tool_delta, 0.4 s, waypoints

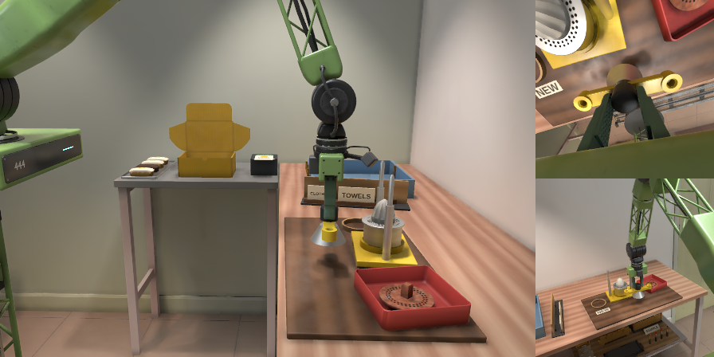R 133 295 868, 1 100 0, -13 0 -99, 37. Base. Camera 1237, 0 24 97, 100 0 0

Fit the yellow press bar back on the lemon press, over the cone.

R518486404501499499490 B500500500
